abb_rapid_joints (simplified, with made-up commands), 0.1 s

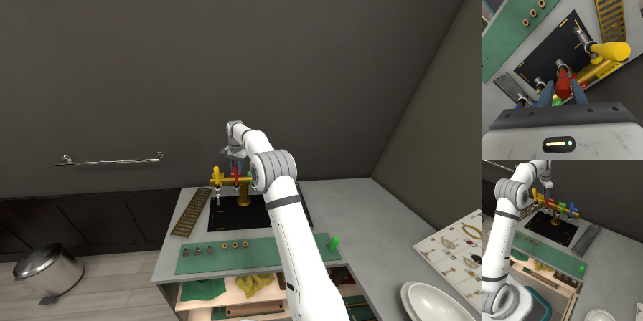R joints -24 46 53 0 80 -134, 688 278 321, 0 0 -100, 38 93 0, 34. Torso joints 552. Base. Camera 13 162 806, 84 11 -53, 13 -99 0
MoveAbsJ [-23.9,46.5,53.3,-0.1,80.4,-134.0], v10, fine, tool0;
g_MoveTo 34.3;
Set_torso [552.4];
Set_base [0.0,0.0,0.0];

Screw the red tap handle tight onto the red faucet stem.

MoveAbsJ [-23.9,46.4,53.4,-0.2,80.4,-160.3], v10, fine, tool0;
Set_base [0.1,0.0,0.0];
